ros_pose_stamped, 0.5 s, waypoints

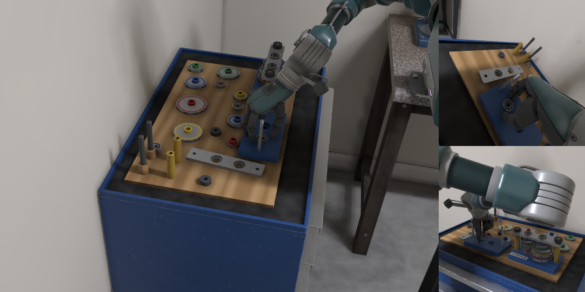R 419 -90 46, 0 0 -100, 88 48 0, 35, tips 15 22 124, 24 71 125, 6 72 125, -10 40 66, -21 39 60. Base. Camera 334 950 831, 14 -77 -62, -98 -21 3
pose: {position: {x: 0.4193, y: -0.0899, z: 0.0457}, orientation: {x: -0.510, y: -0.860, z: 0.000, w: 0.002}}
gripper: {position: 0.0347}
thumb: {thumb_x: 0.0148, thumb_y: 0.0219, thumb_z: 0.1244}
index: {index_x: 0.0241, index_y: 0.0715, index_z: 0.1254}
middle: {middle_x: 0.0065, middle_y: 0.0718, middle_z: 0.1251}
ring: {ring_x: -0.0095, ring_y: 0.0402, ring_z: 0.0657}
little: {little_x: -0.0213, little_y: 0.0387, little_z: 0.0598}
base: {forward: 0.0000, left: 0.0000, turn_left: 0.000}

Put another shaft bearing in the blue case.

pose: {position: {x: 0.4494, y: -0.1353, z: 0.1024}, orientation: {x: -0.479, y: -0.878, z: 0.002, w: 0.000}}
thumb: {thumb_x: 0.0149, thumb_y: 0.0218, thumb_z: 0.1244}
index: {index_x: 0.0241, index_y: 0.0716, index_z: 0.1254}
middle: {middle_x: 0.0064, middle_y: 0.0719, middle_z: 0.1250}
little: {little_x: -0.0211, little_y: 0.0386, little_z: 0.0599}
base: {forward: 0.0000, left: -0.0001, turn_left: 0.000}
